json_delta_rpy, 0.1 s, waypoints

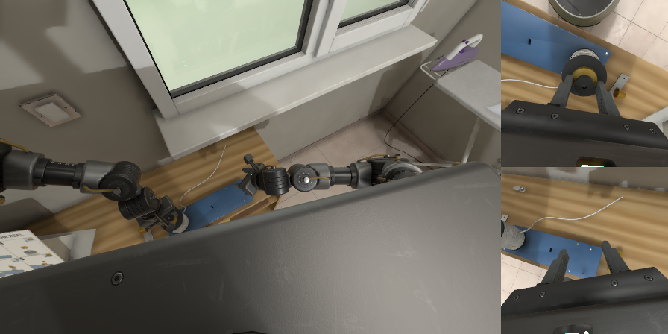R 400 -45 172, 49 45 -75, 67 -74 0, 60. L 318 247 142, 0 0 -100, -42 91 0, 42. Base. Camera 111 -15 850, 43 -10 -90, -24 -97 0

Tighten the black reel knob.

{"right": {"position": {"x": -0.4, "y": 0.7, "z": -0.7}, "rotation": {"roll": 0.2, "pitch": -0.1, "yaw": -0.2}}, "left": {"position": {"x": -0.5, "y": 0.2, "z": 2.4}, "rotation": {"roll": 0.0, "pitch": 0.0, "yaw": 29.2}}}
